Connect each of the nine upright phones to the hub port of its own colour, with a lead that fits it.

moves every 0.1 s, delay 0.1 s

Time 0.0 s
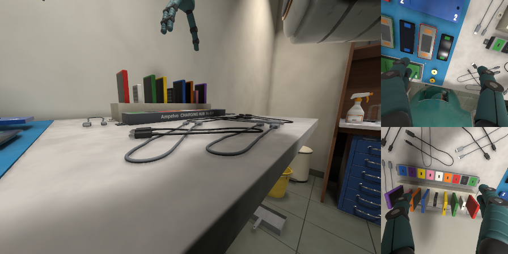C510 R495450363500600499442500419126t500425646i512574647m488574647e555416327 L434461286500600499558501582126t500575645i512426647m488426647e406422220 E445510

hold
R500498500 L500498500
R500494500e500492496 L500494500e499499502
R501489499e500484494 L501488499e498497503
R501483499e500479493 L501484499e499492503
R500479500e499476493 L500480500e501487502
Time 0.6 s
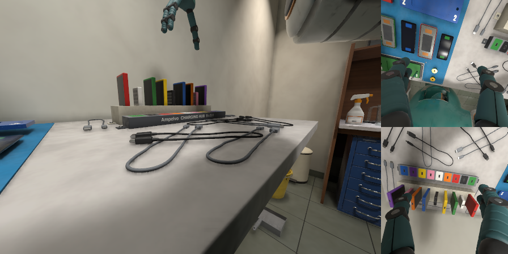C510 R495449363500600499442500419126t500425646i512574647m488574647e555415325 L435461286499600499558501582126t500575645i512426647m488426647e406425221 E445510

R500475500e497473493 L500475500e503483502
R500473500500500501500e497473492 L500472500500500501500e504481501
R500475499e498475493 L500475500e504482501
R500478500501500500500e498476495 L500478500e503482500
R500479500e499476496 L500479500e502481499
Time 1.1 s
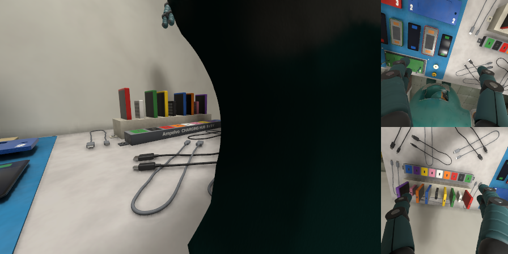C510 R496447362499600499442499419126t500425646i512574647m488574647e554412321 L436458285499600499558501582126t500575645i512426647m488426647e409427221 E445510

R500476500e498475495 L501476500e503479499
R500477500e499475495 L501477500e503479498
R501478499e500474495 L501478499501500500500e503479498
R501477499500500501500e500474494 L500478499e504478497
R500476499e499474494 L500477500500500501500e506478498
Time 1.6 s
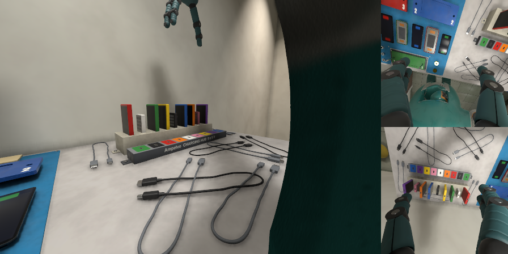C510 R498447361500600500442500419126t500425646i512574647m488574647e554412318 L437458284499600500558501582126t500575645i512426647m488426647e412428220 E445510

R500477500e498474494 L500477500e506478498
R500478500e499473494 L501477500e507477497
R500479499e500474495 L501479499e507477496
R501478499e501475496 L500478499501500500500e508476495
R501477500e501477498 L500477500e510476495
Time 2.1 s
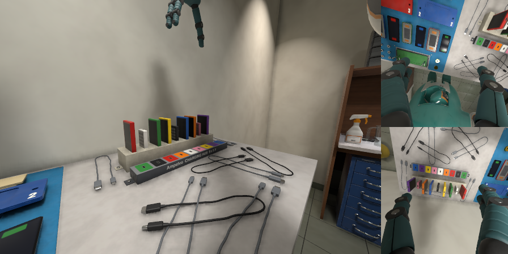C510 R499448360499600500442499419126t500425646i512574647m488574647e555411313 L439460283498600500558501582126t500575645i512426647m488426647e417430217 E445510

R500478500e501478499 L500478500e512477496
R499480501e500480500 L500480500e514477496
R498484501e499484501 L499483501e516479495
R498489501e497488502 L498489501499500499500e517483496
R497496502499500499500e495496503 L497497502e513492499
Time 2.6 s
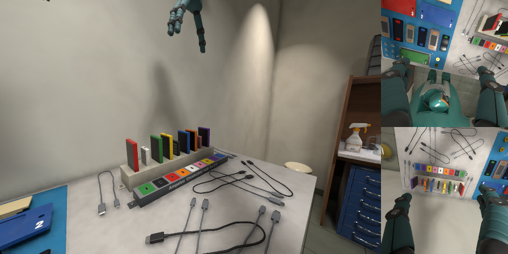C510 R500454359499600500442499419126t500425646i512574647m488574647e556417312 L440465282498600501558501582126t500575645i512426647m488426647e425434214 E445510

R496502503e494502506 L497502502499500499500
R497505503499500499500 L498504502
hold
hold
L502496498
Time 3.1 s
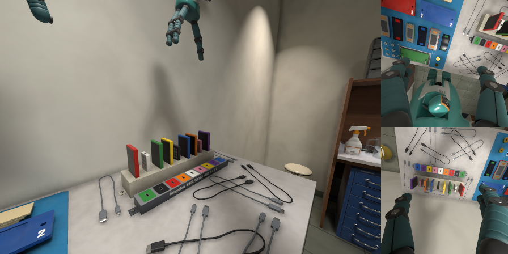C510 R499458360501600499442499419126t500425646i512574647m488574647e553420314 L439470283500600499558501582126t500575645i512426647m488426647e428436214 E445510

E544500
hold
hold
hold
hold
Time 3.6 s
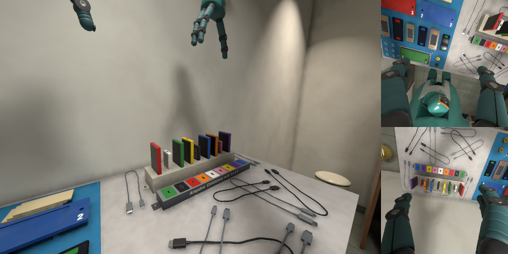C510 R519458358500600499430499428126t500425646i512574647m488574647e566420305 L448470291499600499569501572126t500575645i512426647m488426647e427436224 E454510

hold
hold
B500499500
B499496499
B498492497
B497488496
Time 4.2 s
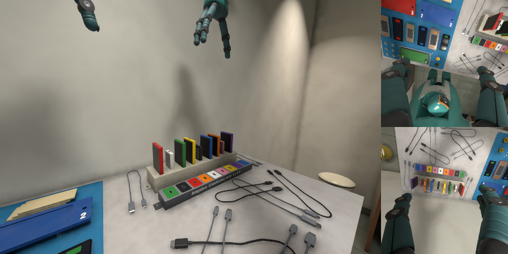C510 R520458358500600499430499429126t500425646i512574647m488574647e567420305 L449470291499600499570501572126t500575645i512426647m488426647e427436225 E454510

B497484495
B496481494
B496478493
B495475492
B494472491
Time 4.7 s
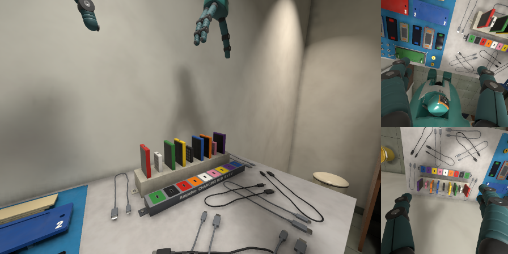C510 R520458358500600499430499429126t500425646i512574647m488574647e567420304 L449470291499600499570501572126t500575645i512426647m488426647e427436225 E454510

B493470490
B493468489
B493466488
B492464488
B492463488
